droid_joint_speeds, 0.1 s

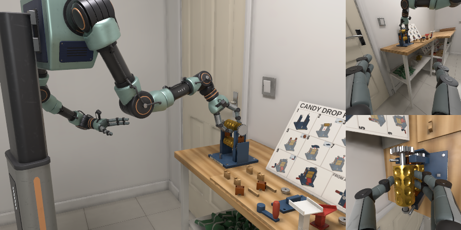R joints 20 -2 84 -26 -77 -159, 627 -321 1005, 43 -40 -81, -80 24 -55, 36, tips 0 -26 145, 12 27 147, -12 27 147. L joints -12 24 64 -54 79 132, 374 225 931, 44 -90 -2, -88 -43 -19, 126, tips 0 75 145, 12 -74 147, -12 -74 147. Torso joints 886. Base. Camera -316 -1098 1339, 60 76 -23, 78 -62 -2

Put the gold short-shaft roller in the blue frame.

[-0.01, 0.00, -0.07, -0.01, 0.07, 0.03, 0.83, 0.000, 0.000, 0.000, 0.000, 0.000, 0.000, 0.000, 0.000, 0.000, 0.00, 0.00, 0.00, 0.00, 0.00, 0.00, 0.00, 0.000, 0.000, 0.000, 0.000, 0.000, 0.000, 0.000, 0.000, 0.000, 0.000, 0.000, 0.000, 0.00]
